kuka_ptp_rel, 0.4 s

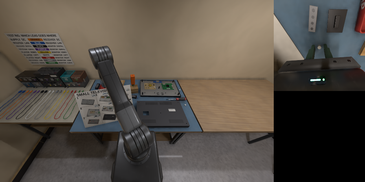R joints -31 61 79 0 40 -58, 562 226 16, 0 0 -100, 100 -2 0, 29. Torso joints 513. Base. Head 0 45. Camera -87 2 757, 71 0 -71, 0 -100 0

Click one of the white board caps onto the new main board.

PTP_REL {A1 0.03, A2 -0.08, A3 0.16, A4 0.00, A5 -0.08, A6 -0.03}
GRIP(0.2)
